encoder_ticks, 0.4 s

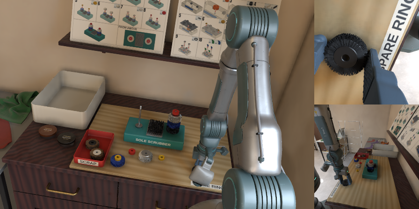R joints -4 40 134 1 5 -81, 404 26 25, 1 0 -100, -99 11 -1, 56. Torso joints 330. Camera -409 270 855, 84 -5 -54, 1 -99 11
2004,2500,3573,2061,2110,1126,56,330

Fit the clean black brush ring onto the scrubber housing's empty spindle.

2003,2474,3578,2060,2132,1128,47,330
